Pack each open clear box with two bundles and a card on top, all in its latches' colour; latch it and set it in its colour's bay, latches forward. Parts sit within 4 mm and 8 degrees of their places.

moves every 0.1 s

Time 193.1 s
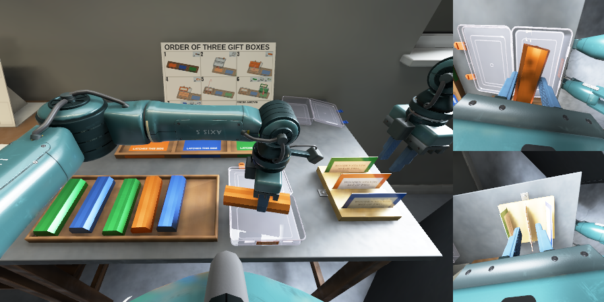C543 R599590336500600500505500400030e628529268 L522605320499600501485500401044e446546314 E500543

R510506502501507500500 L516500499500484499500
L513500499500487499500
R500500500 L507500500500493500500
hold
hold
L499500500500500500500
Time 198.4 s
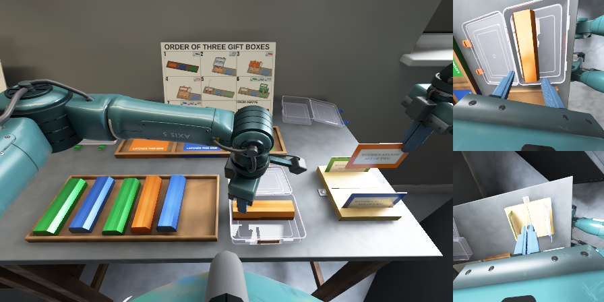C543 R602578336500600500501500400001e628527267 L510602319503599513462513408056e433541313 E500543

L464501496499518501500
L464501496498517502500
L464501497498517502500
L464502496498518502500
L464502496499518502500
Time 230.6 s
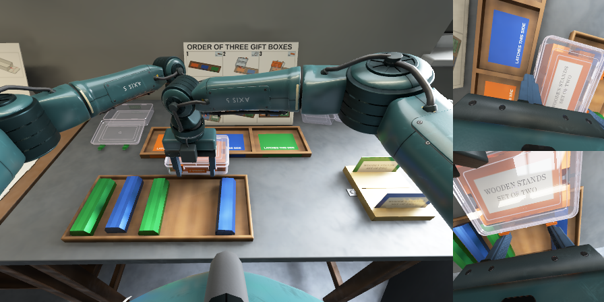C543 R482600338501600501600499499074e549532313 L481602372526597500500500400000e421545311 E500543

B500536500
B500534500
B500532500
B500529500
B500524500
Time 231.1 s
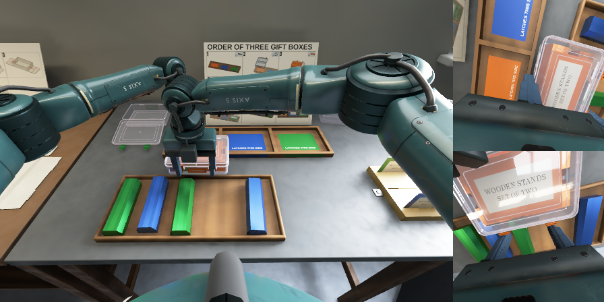C543 R482600338501600501600499499074e551532313 L481602372526597500500500400000e423545311 E500543

B500519500
B500514500
B500508500
hold
hold
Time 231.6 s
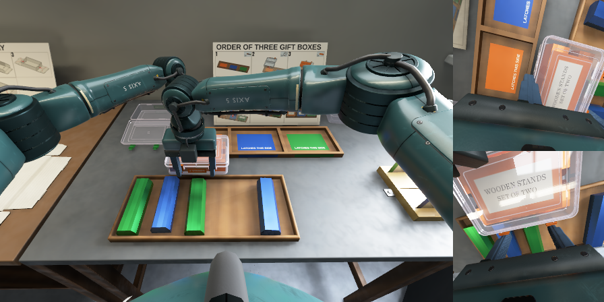C543 R482600338501600501600499499074e551532313 L481602372526596500500500400000e424545311 E500543

B501500500
B503501500
B504501500
B504500500
B505500500
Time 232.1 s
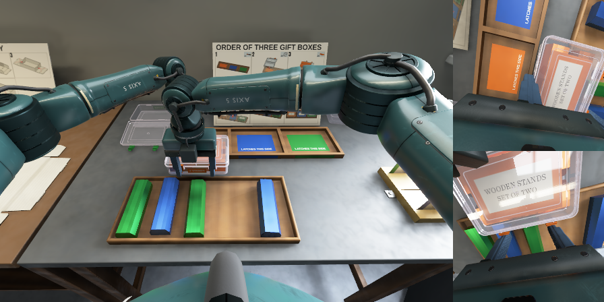C543 R482600338501600501600499499074e551532313 L481602372526597500500500400000e423545311 E500543

B506500500
B507500500
B507500500
B508500500
B509500499
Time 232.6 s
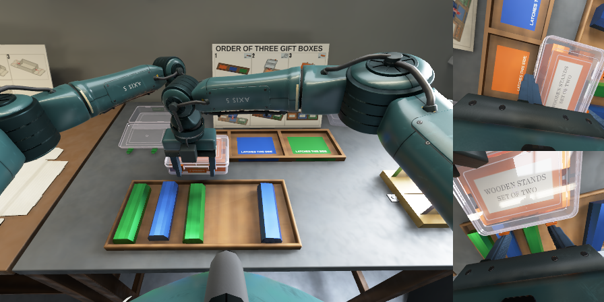C543 R482600338501600501600499499074e551532313 L481601372526597500500500400000e423545311 E500543

B509500499
B509500500
B510500500
B511500500
B511500500
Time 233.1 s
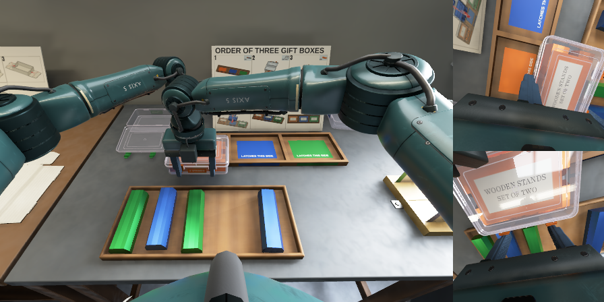C543 R482600338501600501600499499074e551532313 L481601372526597500500500400000e423545311 E500543

B511500500
B511500500
B511500500
B511500500
B510500500
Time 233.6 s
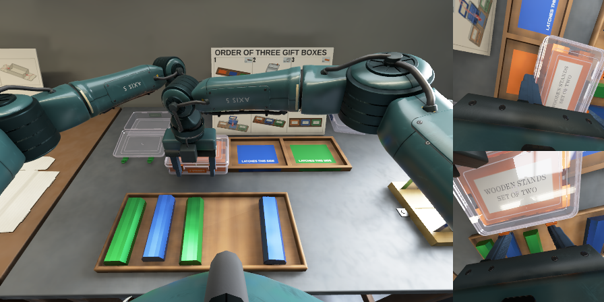C543 R482600338501600501600499499074e551532313 L481602372526597500500500400000e423545311 E500543

B510500500
B510500500
B510500500
B509500499
B509500499
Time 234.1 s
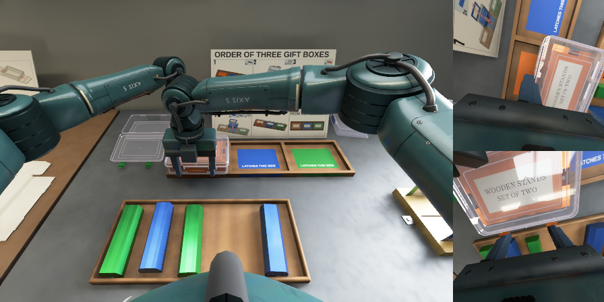C543 R482600338501600501600499499074e551532313 L481602372526597500500500400000e423545311 E500543

B508500500
B508500500
B507500500
B506500500
B505500500
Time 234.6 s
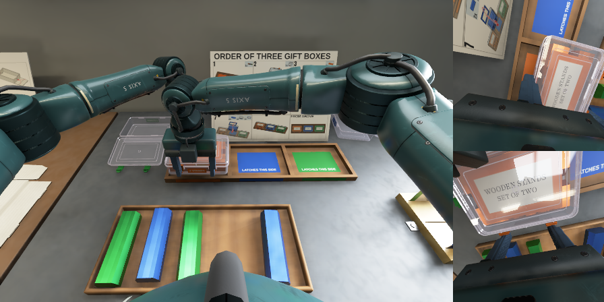C543 R482600338501600501600499499074e551532314 L481602372526597500500500400000e423545311 E500543

B504500500
B503500500
B502500500
B502500500
hold
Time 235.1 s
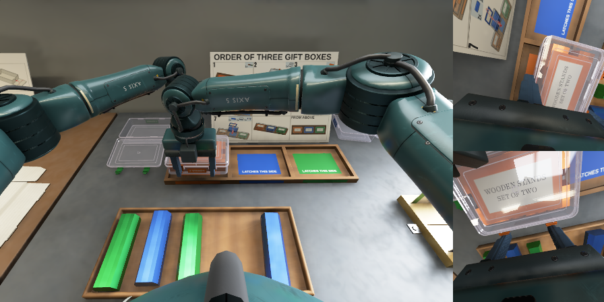C543 R482600338501600501600499499074e551532313 L481601372526597500500500400000e423545311 E500543

B507500500
B514500500
B516500500
B510500500
hold
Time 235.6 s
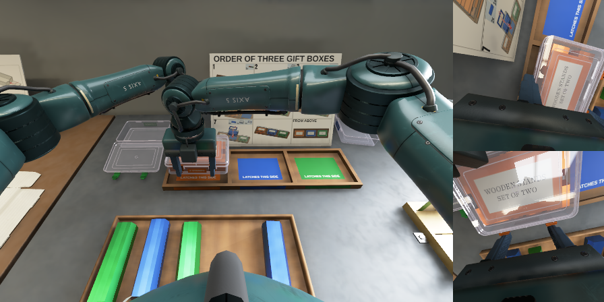C543 R482600338501600500600499499074e551532313 L481602372526597500500500400000e423544311 E500543

hold
hold
hold
hold
R502500509 L502501493
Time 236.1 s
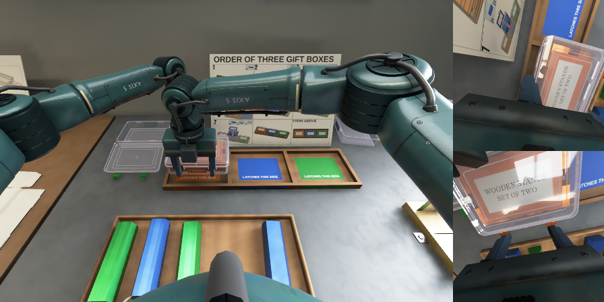C543 R482600338501600501600499499074e551532313 L481601372526597500500500400000e423545311 E500543

R500509511503500500500 L500510495498500499500
R499518513504499499500 L498518498499500498500
R498520513 L498521498499500498500
R499518512504500499500 L499519496
R501514510 L501516495
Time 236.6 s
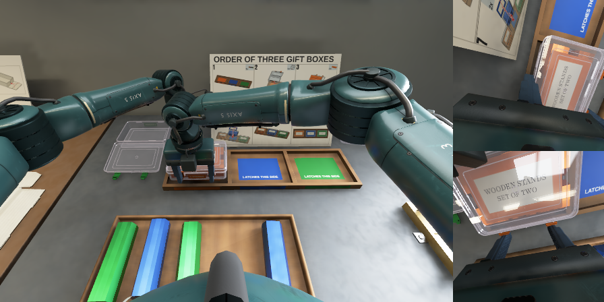C543 R481609340503600503600497501074e548536313 L479610374528596502502502400000e423549311 E500543

R501511509 L502513493
R501507509 L502509493
R501504508 L502507493
R502502508
L503504493
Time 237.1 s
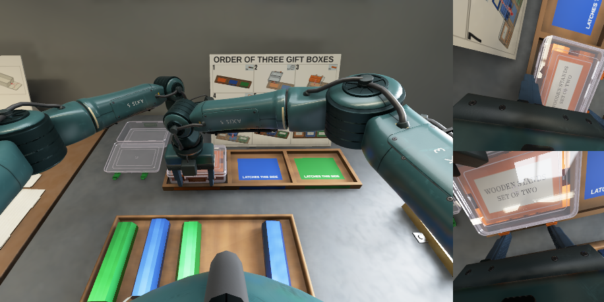C543 R480612340502600503600498501074e547539313 L479613374528596502502502400000e423551311 E500543

hold
hold
R502501506 L502502495498500499500
R501500504501500499500 L501501497499500499500
R501500502 L501501499
R500500500500500500500 L501500500500501500500
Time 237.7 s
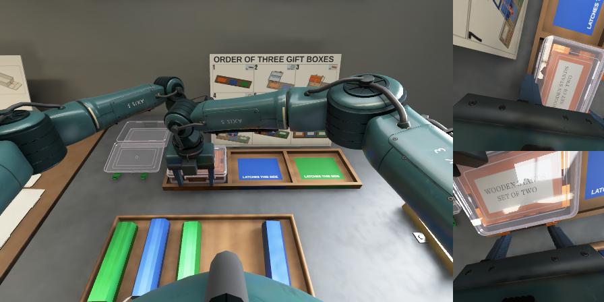C543 R480612340502600503600498501074e547539313 L479613374528596502502502400000e424551310 E500543

R500498496 L501497503
R500493492 L500492506
R500481492 L500487505
R500469495 L500481503
R500459495 L500471501
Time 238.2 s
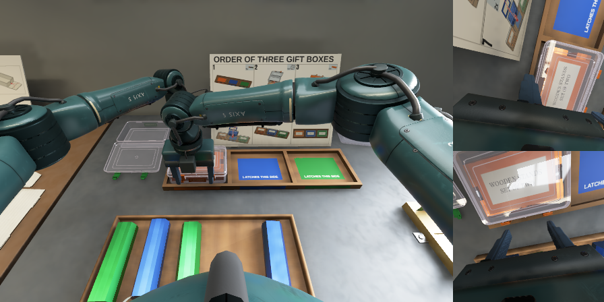C543 R480607337501600503600499501074e549534313 L479609376528596502501502400000e425548311 E500543

R501454495 L499463500
R500459495 L499465500
R500468496 L500474500
R500483498 L501487500
L500495500
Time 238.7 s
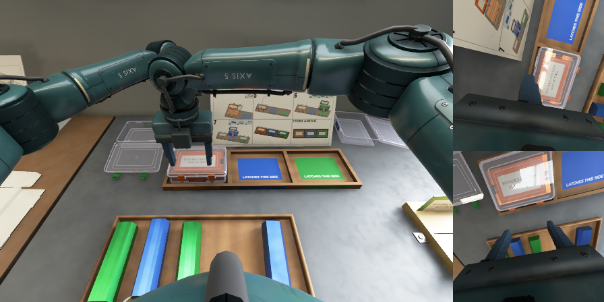C543 R481586335501600503600499501074e551525312 L479594377528596503502502400000e424541311 E500543

L500500500
R500500500
R503500500 L499501501500501500518
R516499500 L496502502501506501500
R532497501 L491503504503511503500
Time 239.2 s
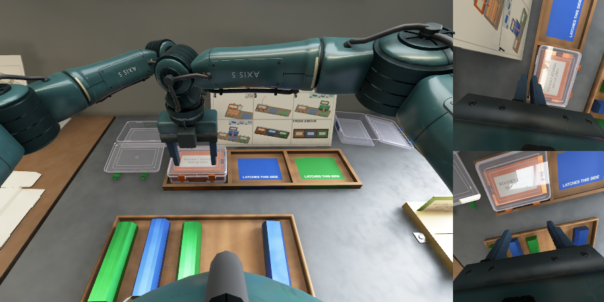C543 R485586335501600503600499501074e554524312 L478594377527596502495503400013e425541312 E500543

R546496501e543493498 L488504506504515505500
R552496500e548491494 L486504507505517505500
R555496500e550494491 L486505507505518505500
R555495500 L485505507505518506500
R555495500 L485505507505517506500
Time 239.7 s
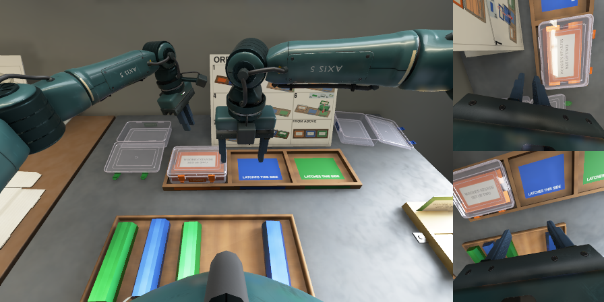C543 R513584335501600503600499501074e580521309 L470596381518598503464509407018e427541312 E500543

R554496500 L485504507505517505500
R555496501 L485504507505518505500
R555495501 L486504507505518505500
R555495500 L486504507506518506500
R554495500500500499500e536501472 L485505508506518506500
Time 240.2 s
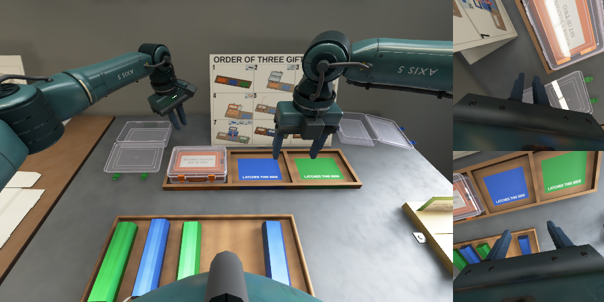C543 R540581335501600503600499501074e604523297 L463598384511599507437512423018e426541312 E500543

R553496500e533502471 L485504508505517505500
R553496501e530504471 L485504508505517505500
R547496501e524504474 L486504508505518506500
R536497500 L486505507505518506500
R520498500 L486505508505518505500
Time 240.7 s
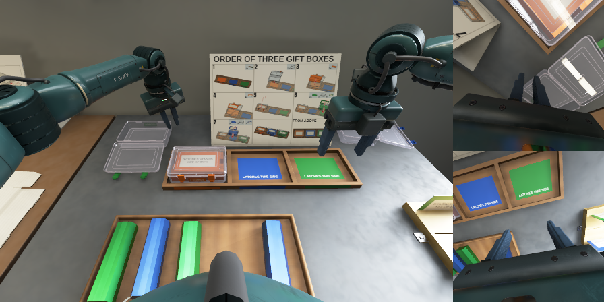C543 R566579335501600503600499501074e619525282 L455600389504599514413510453018e425542312 E500543

R507499500 L486505508505517505500
L487506507505517505500
L488507506505518506500
L490508506505518505500
L492510506505517505500
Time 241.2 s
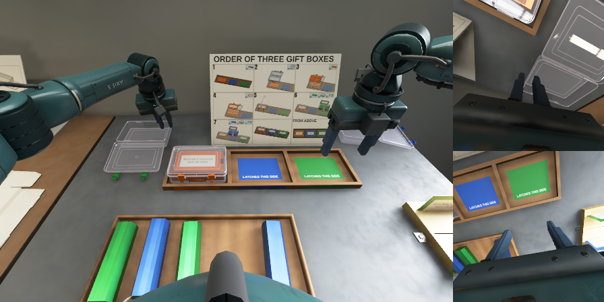C543 R567579335502600503600498501074e620525281 L448604392501598522401504484018e422543311 E500543

L494510504505515505500
L496509502504512504500
L498505501502507502500
L499502501
hold
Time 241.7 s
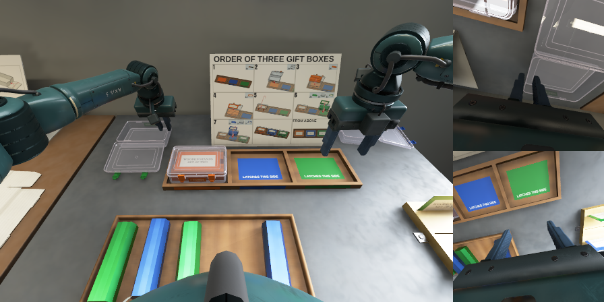C543 R567579335502600503600498501074e620525281 L447607393500597526400500499018e419545310 E500543

hold
L500510499500499500500
L499519498
L499523499500499500500
L499520500
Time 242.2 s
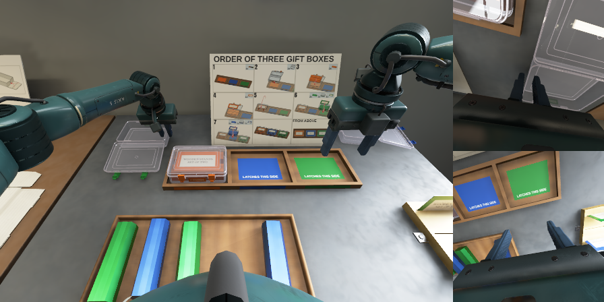C543 R567579335502600503600498501074e620525281 L447615393500597526400500498018e420548310 E500543

L500512500
hold
hold
L499500500500500500482
hold
L500500500
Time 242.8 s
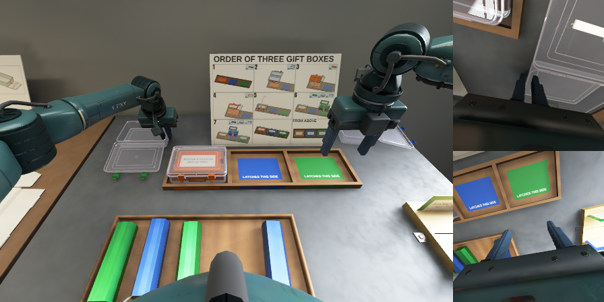C543 R567579335502600503600498501074e620525281 L447617393500597526400500498009e420550310 E500543

hold
hold
hold
L500483500
L500465500
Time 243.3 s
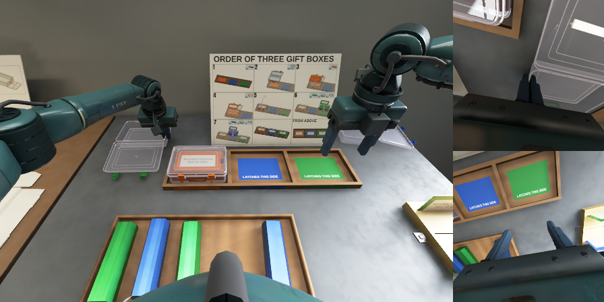C543 R567579335502600503600498501074e620525281 L447614393500597526400500498002e420548310 E500543

L500452499
L501450498500499500500
L502457494500496500500
L504470489499491500500
L505482488499486500500
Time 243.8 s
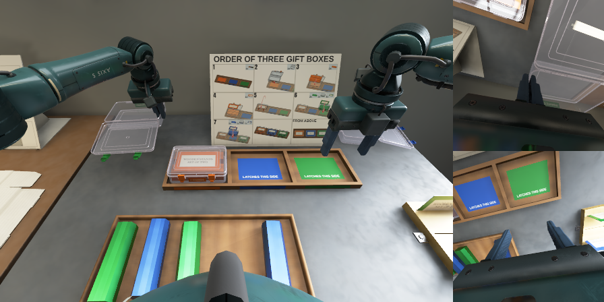C543 R567579335502600503600498501074e620525281 L448592390498597526400501491002e416537309 E500543

L504491489499483500500
L504496489500482500500
L504498488500481500500
L505499487499481500500
L506500486499481500500
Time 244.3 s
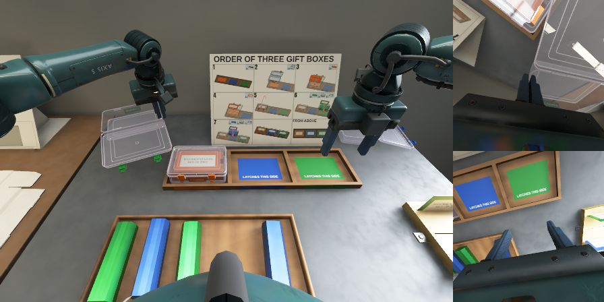C543 R567579335502600503600498501074e620525281 L450589384490597524409501458002e414534308 E500543

L506500485499482500500
L505500485499482500500
L505499485499481500500
L506500485500481500500e502495501
L507500485500482500500e503494501
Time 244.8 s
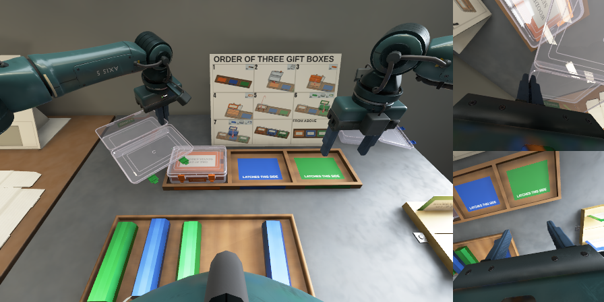C543 R567579335502600503600498501074e619525281 L453590376482597519429501430002e415533308 E500543

L506500485499481500500
L506500485499481500500
L506499485499481500500
L506500485499481500500
L506500485499482500500
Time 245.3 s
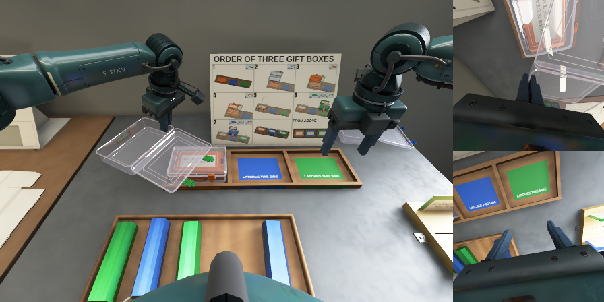C543 R567579335502600503600498501074e620525281 L456589368477597511458500409002e416532309 E500543

L506500485499482500500
L507500485499481500500
L507500484499481500500
L506500484500482500500
L506500485500482500500
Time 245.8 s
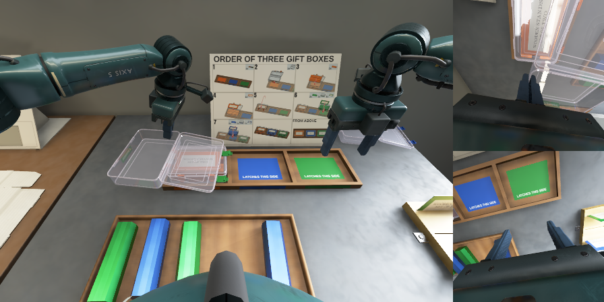C543 R567579335502600503600498501074e619525281 L459589360474597503491500400002e417532309 E500543

L506500485499481500500
L507500485499481499500
L507500485499481499500
L507500485499481500500
L507500485499482500500
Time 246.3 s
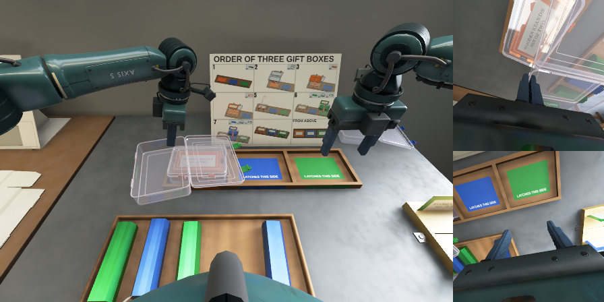C543 R567579335502600503600498501074e620525281 L463589352475597493526500403002e418532309 E500543

L507500485499481500500
L507500485499481500500
L507500484499481500500
L507499485500482500500
L507499485500482500500
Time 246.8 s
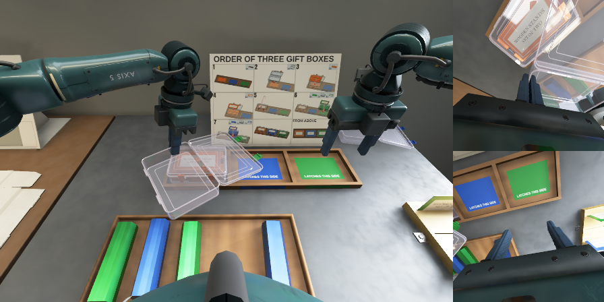C543 R567579335502600503600498501074e619525281 L467589344479597485558500418002e417533309 E500543

L508500485499481499500
L508500485499481499500
L507500486499481500500
L507499486499482500500
L508500486500481500500
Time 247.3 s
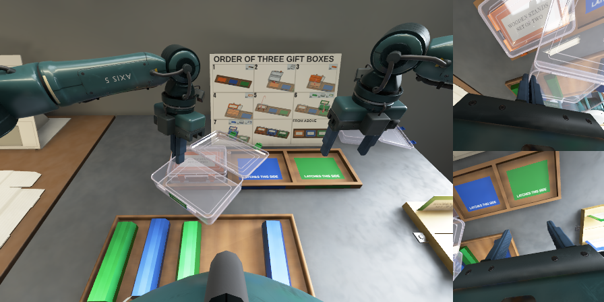C543 R567579335502600503600498501074e620525281 L471589336485597478582500443002e415534308 E500543

L508500485500481499500
L508499485499482499500
L508499486499482500500
L508500486499481500500
L508500486499481500500
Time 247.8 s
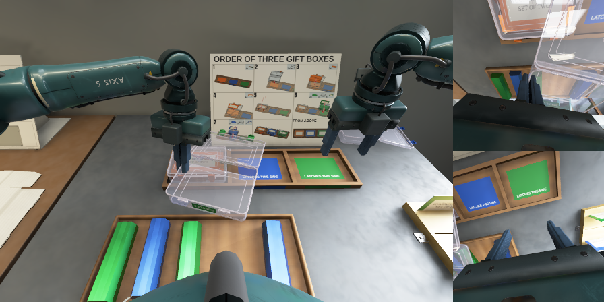C543 R567579335502600503600498501074e619525281 L475589328494597475597500475002e412535307 E500543

L508500486500482499500
L507500488500484499500
L505500491500487500500
L503499495499493500500
L501499498
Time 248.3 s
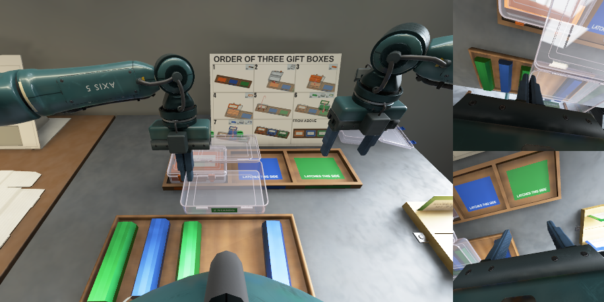C543 R567579335502600503600498501074e620525281 L478589323500597474600500500002e410535306 E500543

hold
L500500500501500500500
hold
hold
hold
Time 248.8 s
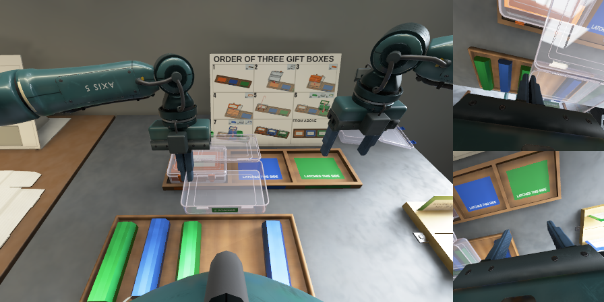C543 R567579335502600503600498501074e620525281 L478589323501597474600500501002e410535306 E500543

B499498500
B497494500
B495489500
B493485500
B492481500
